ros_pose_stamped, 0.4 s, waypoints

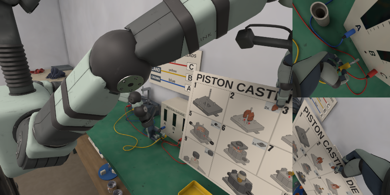R 462 -540 447, 7 0 -100, 96 25 7, 0, tips 13 32 104, 19 42 106, 4 40 103, -11 39 101. L 578 -107 44, 40 -81 -42, -2 -47 88, 3, tips 15 -27 90, 17 -48 92, 6 -38 52, -9 -37 46. Base. Camera 75 -608 570, 56 74 -38, 79 -61 0
right_pose: {position: {x: 0.4618, y: -0.5403, z: 0.4468}, orientation: {x: 0.610, y: 0.791, z: 0.024, w: 0.027}}
right_gripper: {position: 0.0000}
right_thumb: {thumb_x: 0.0133, thumb_y: 0.0324, thumb_z: 0.1037}
right_index: {index_x: 0.0186, index_y: 0.0425, index_z: 0.1056}
right_middle: {middle_x: 0.0037, middle_y: 0.0400, middle_z: 0.1031}
right_ring: {ring_x: -0.0105, ring_y: 0.0387, ring_z: 0.1009}
left_pose: {position: {x: 0.5781, y: -0.1068, z: 0.0444}, orientation: {x: 0.837, y: 0.098, z: 0.181, w: 0.507}}
left_gripper: {position: 0.0030}
left_thumb: {thumb_x: 0.0155, thumb_y: -0.0272, thumb_z: 0.0898}
left_index: {index_x: 0.0173, index_y: -0.0480, index_z: 0.0916}
left_middle: {middle_x: 0.0056, middle_y: -0.0377, middle_z: 0.0518}
left_ring: {ring_x: -0.0091, ring_y: -0.0368, ring_z: 0.0459}
base: {forward: 0.0000, left: 0.0000, turn_left: 0.000}

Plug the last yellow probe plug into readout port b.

right_pose: {position: {x: 0.4617, y: -0.5399, z: 0.4478}, orientation: {x: 0.610, y: 0.791, z: 0.024, w: 0.028}}
right_thumb: {thumb_x: 0.0165, thumb_y: 0.0715, thumb_z: 0.0767}
right_index: {index_x: 0.0143, index_y: 0.0206, index_z: 0.0937}
right_middle: {middle_x: 0.0047, middle_y: 0.0255, middle_z: 0.0927}
right_ring: {ring_x: -0.0099, ring_y: 0.0364, ring_z: 0.0997}
left_pose: {position: {x: 0.5782, y: -0.1067, z: 0.0460}, orientation: {x: 0.837, y: 0.098, z: 0.181, w: 0.507}}
left_gripper: {position: 0.0000}
left_thumb: {thumb_x: 0.0164, thumb_y: -0.0351, thumb_z: 0.0865}
left_index: {index_x: 0.0174, index_y: -0.0398, index_z: 0.0871}
left_middle: {middle_x: 0.0056, middle_y: -0.0378, middle_z: 0.0517}
left_ring: {ring_x: -0.0090, ring_y: -0.0369, ring_z: 0.0464}
base: {forward: -0.0001, left: 0.0000, turn_left: 0.000}
